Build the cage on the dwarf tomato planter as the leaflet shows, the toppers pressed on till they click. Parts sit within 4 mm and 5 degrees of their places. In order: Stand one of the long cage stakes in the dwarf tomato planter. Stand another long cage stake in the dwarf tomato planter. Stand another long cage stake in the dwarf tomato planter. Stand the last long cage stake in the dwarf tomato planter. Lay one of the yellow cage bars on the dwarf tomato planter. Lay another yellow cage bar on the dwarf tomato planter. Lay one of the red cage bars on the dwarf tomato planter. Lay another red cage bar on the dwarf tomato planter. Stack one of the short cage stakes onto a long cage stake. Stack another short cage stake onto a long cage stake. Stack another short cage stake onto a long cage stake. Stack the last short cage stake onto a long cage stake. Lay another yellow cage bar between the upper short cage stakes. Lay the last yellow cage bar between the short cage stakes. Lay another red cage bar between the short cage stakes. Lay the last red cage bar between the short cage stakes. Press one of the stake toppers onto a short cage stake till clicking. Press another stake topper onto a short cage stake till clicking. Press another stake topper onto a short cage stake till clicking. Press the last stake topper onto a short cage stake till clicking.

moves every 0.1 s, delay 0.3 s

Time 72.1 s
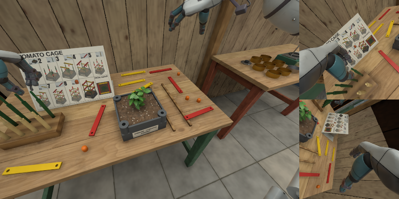C544 R548536407499582558402488515119t521486652i530630654m506630654e657536313 L385569342500600497501497400036t521470653i534414655m509413654e359573225 E468543

R512491463480502500500
R513489461480501499500
R513487460480500499500
R511487465483500499500
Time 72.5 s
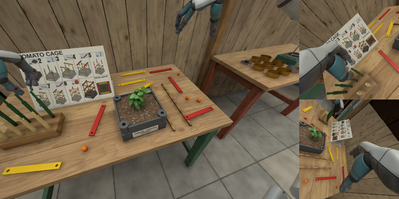C544 R553534391499595532403492521119t521486652i530630654m506630654e658535311 L385569342500600497501497400036t521470653i534414655m509413654e359573225 E468543

R509490474488500499500
R505495486493500500500
hold
hold
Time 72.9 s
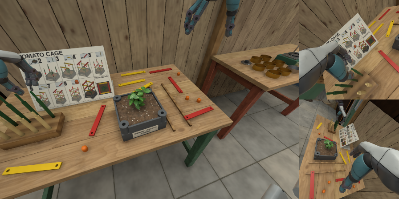C544 R558529373500600506403498522119t521486652i530630654m506630654e659535309 L385569342500600497501497400036t521470653i534414655m509413654e359573226 E468543

hold
hold
R500499500
hold
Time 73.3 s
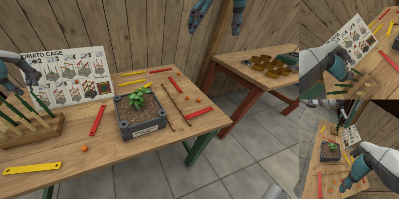C544 R559528369500600500402499522119t521486652i530630654m506630654e659534309 L385569342500600497501497400036t521470653i534414655m509413654e359573226 E468543

hold
L500513500
L500527500
L500538500
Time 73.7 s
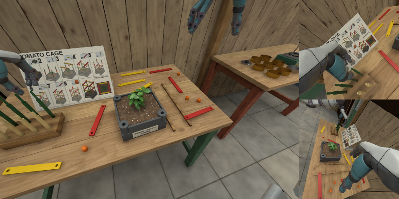C544 R559528369500600500402500522119t521486652i530630654m506630654e659534309 L385569342500600497501497400036t521470653i534414655m509413654e359573226 E468543

L500540500t500498500i500502500m500502500
L500535499t500495500i500505500m500505500
L500525499t500495500i500505500e501508491
L500512500t500495500i500505500m500505500
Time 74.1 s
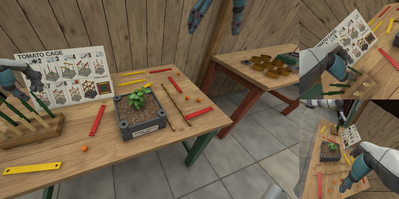C544 R559528369500600500403500522119t521486652i530630654m506630654e659534309 L385578342500600497501497400036t521470653i534414655m509413654e360578223 E468543

Lt500496500i500505500m500505500
L500500500t500496500i500505500m500505500
L500500500t500496500i500506500m500505500
Lt500496500i500506500m500505500
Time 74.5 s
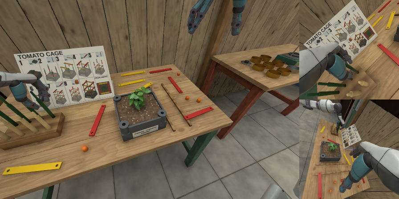C544 R559528369500600500403500522119t521486652i530630654m506630654e659534309 L385590342500600497502497400026t522465653i534419655m509419654e361583219 E468543

Lt500496500i500506500m500505500
Lt500496500i500506500m500505500
L500499500t500496500i500506500m500505500
L500494500t499495500i500506500m500505500
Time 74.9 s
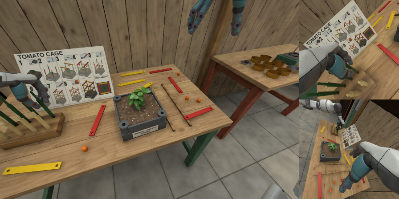C544 R559528369500600500403500522119t521486652i530630654m506630654e659534309 L385590342500600497501497400014t522460653i534426655m509425655e361583219 E468543

L500488500t499500500m500502500
L500480500t500496499i499502499m500501499
L500475500t501492497i499502498m500503497
L500476500t501489496i499503498m500504497
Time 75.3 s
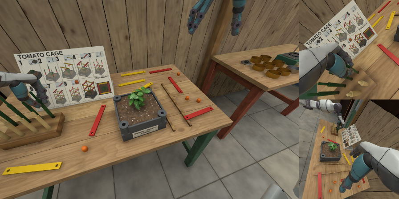C544 R559528369500600500403500522119t521486652i530630654m506630654e659534309 L385589342500600497501497400005t522457654i534432655m509430655e361583219 E468543

L500482501
L500491500i499505498m500505498
Lt501492498
hold
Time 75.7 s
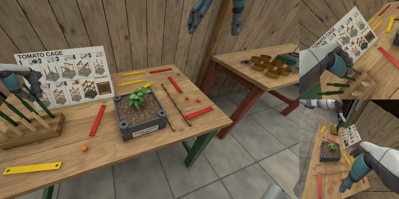C544 R559528369500600500403500522119t521486652i530630654m506630654e659534309 L385579342500600497501497400003t522455653i534433655m509430654e360579222 E468543

hold
hold
L505489500
L513478500
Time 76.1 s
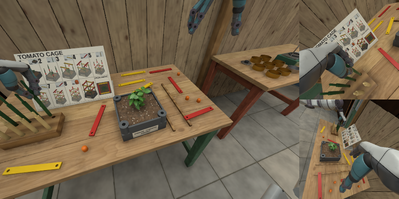C544 R559528369500600500403500522119t521486652i530630654m506630654e659534309 L385577342500600497501497400003t522455653i534434654m509430654e360578223 E468543

L529474499
L545477499
L552479498e506491524
L552479498e507490525
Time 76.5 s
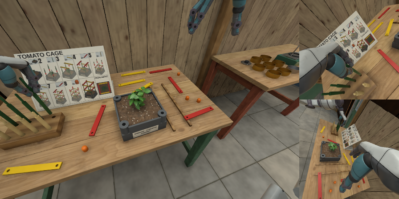C544 R559528369500600500403500522119t521486652i530630654m506630654e659534309 L388573342500600497502497400003t522455653i534434654m509430654e360576225 E468543

L552480498e509490527
L553480498500500499500
L552480498
L552480498e509478528
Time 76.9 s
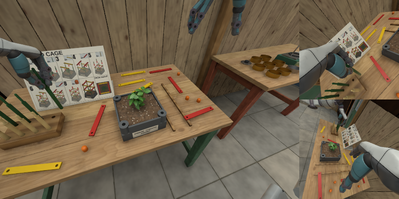C544 R559528369500600500403500522119t521486652i530630654m506630654e659534309 L408563341500600497502497400002t522455653i534434654m509430654e362572235 E468543

L552480498500501500500e507469525
L552479498501500500500e507463524
L552479497e510463525
L552480497e512460525
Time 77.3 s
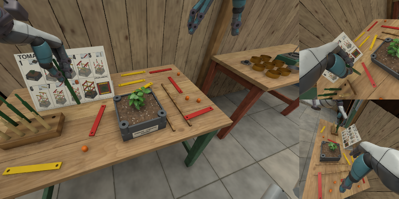C544 R559528369500600500403500522119t521486652i530630654m506630654e659534309 L431555340500600497502497400002t522455653i534434654m509430654e367566247 E468543

L552480498i499503499m499506498e514461525
L552481498501501499500e516458523
L553484498e520457523
L553487497e526467527
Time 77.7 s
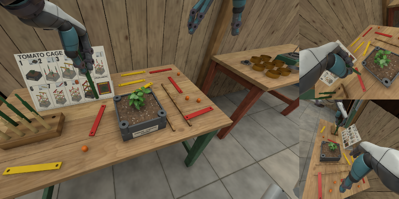C544 R559528369500600500403500522119t521486652i530630654m506630654e659534309 L453546339500600498502498400002t522455653i534434654m509430654e372549259 E468543

L555491498e530478530
L555496498e530469525
L555500498501500499500e528458518
Re500502502 L554505497e529462517
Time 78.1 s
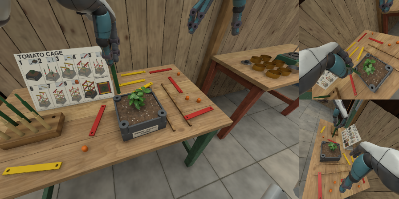C544 R559528369500600500403500522119t521486652i530630654m506630654e659534309 L476539338500600499501499400002t522455653i534434654m509431654e381532270 E468543

L549517497e529484519
L542531498e527503521
L532541500
L524545499
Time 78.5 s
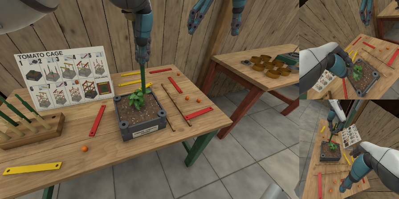C544 R559528369500600500403500522119t521486652i530630654m506630654e659535309 L497539337500600499501499400002t522455653i534434654m509431654e394517279 E468543

L514539498
L506528499
L501515500
L500505500
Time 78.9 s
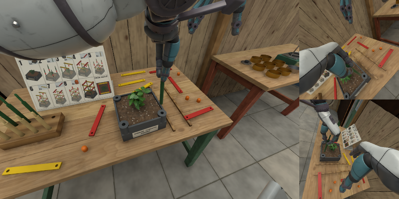C544 R559528369500600500403500522119t521486652i530630654m506630654e659535309 L515555337501600499501499400002t522455653i534434654m509431654e404522287 E468543

hold
hold
hold
L501505499501500502500
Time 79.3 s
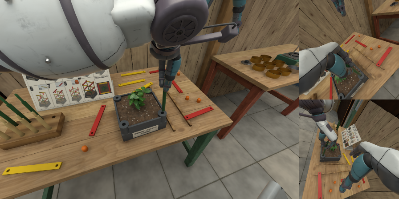C544 R559528369500600500403500522119t521486652i530630654m506630654e659535309 L517563337501600499501499400002t522455653i534434654m509431654e404527288 E468543

L501510498502500503500
L501511499
L500509500e501500500
L500508500
L500506500
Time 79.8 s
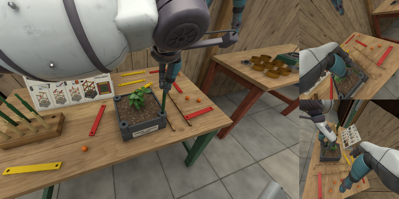C544 R559528369500600500403500522119t521486652i530630654m506630654e659535309 L517565336499600501501501400002t522455653i534434654m509431654e405527289 E468543

L500504500
hold
hold
hold
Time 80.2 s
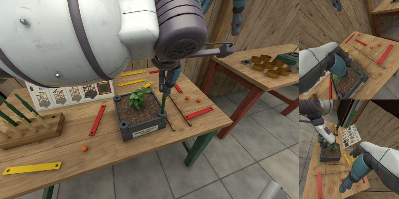C544 R559528369500600500403500522119t521486652i530630654m506630654e659535309 L517569336499600501501501400002t522455653i534434654m509431654e405528289 E468543

hold
L500506500
L500512500
L500516500
L500517500t501493498i499502499m500504498
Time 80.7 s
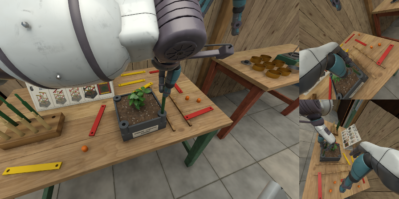C544 R559528369500600500403500522119t521486652i530630654m506630654e659535309 L517569336499600501501501400002t522455653i534434654m509431654e405528289 E468543

L500515500t500498500i500501500m500501500
L500510499t500501500i500499500m500499500
L500505499
Lt500501500i500499500m500499500
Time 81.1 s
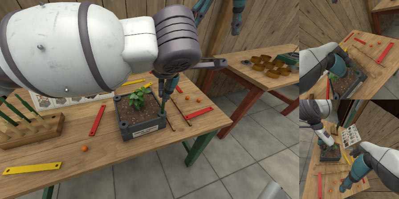C544 R559528369500600500403500522119t521486652i530630654m506630654e659535309 L517575336499600501501501400002t522455653i534433654m509431654e405532289 E468543

Lt500501500i500499500m500499500
Lt500503500i500497500m500497500
Lt500507500i500489500m500492500
Lt500510500i500485500m500488500
Lt500511500i500486500m500488500
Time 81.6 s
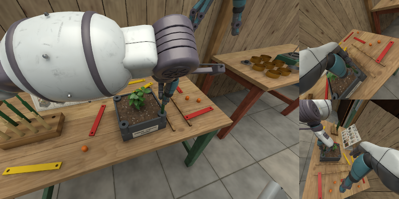C544 R559528369500600500403500522119t521486652i530630654m506630654e659535309 L517578336499600501501501400006t522457653i534432655m509429655e405534289 E468543

Lt500509500i500491500m500492500
Lt500504500i500496500
L500499500
L500490500
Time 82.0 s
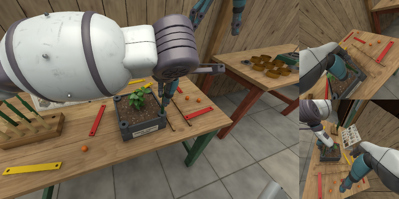C544 R559528369500600500403500522119t521486652i530630654m506630654e659535309 L517578336499600501501501400031t522468653i534416655m509416655e405534289 E468543

L500477501e500484499
L500463501e503476499
L499453500e503473498
L491451500e497472493
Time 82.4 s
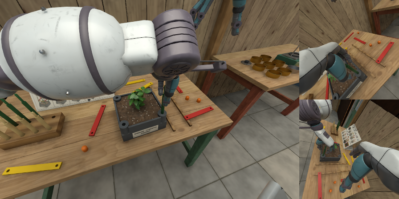C544 R559528369500600500403500522119t521486652i530630654m506630654e659535309 L517575336499600501501501400036t522471653i534414655m509414655e405533289 E468543

L479455501
L464468501
L453482500499500500500
L447491501
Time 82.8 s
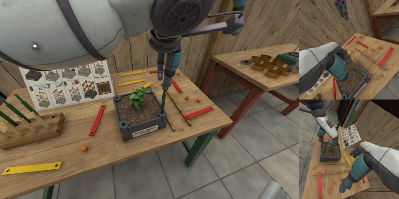C544 R559528369499600500403499522119t521486652i530630654m506630654e658535309 L514556336498600501501501400036t522471653i534414655m509414655e404522288 E468543

L446493501e462506467
L446495501499500500500e463507465
L446495501e466509465
L446497501e467511464
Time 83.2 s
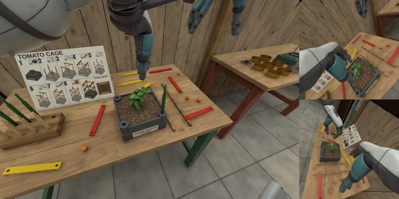C544 R559528369500600500403499522119t521486652i530630654m506630654e659535309 L494548337499600501501501400036t522471653i534414655m509414655e391521277 E468543

L446499501e470512464
L446501501499499500500e473510464
L446502501e475512464
L447503501499500500500e476512463
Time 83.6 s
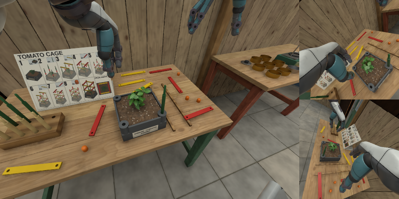C544 R559528369499600500403499522119t521486652i530630654m506630654e659535309 L471546337499600500501500400036t522471653i534414655m509414655e375525262 E468543

L447503501
L446505501
L446506501
L447506501499500499500
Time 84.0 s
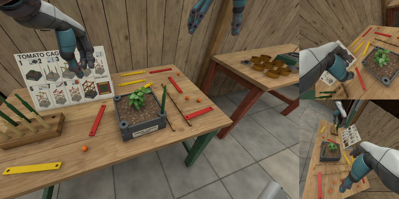C544 R559528369499600500403499522119t521486652i530630654m506630654e659535309 L448547337499600499501499400036t522471653i534414655m509414655e364530246 E468543

L447508501e488510470
L447510501e489509470
L447512500e491509472
L448512500e492510473
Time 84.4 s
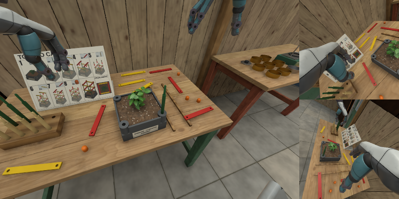C544 R559528369500600500403499522119t521486652i530630654m506630654e659535309 L425550338500600498501498400036t522471653i534414655m509414655e357536232 E468543

L448513500e494508477
L448513501e495508479
L448513501499499500500e496507482
L450515501
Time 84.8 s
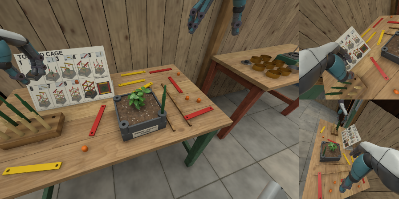C544 R559528369500600500403499522119t521486652i530630654m506630654e659535309 L402554338500600498501498400036t522471653i534414655m509414655e353540220 E468543

L453520500
L467522500
L485523500
L496516500
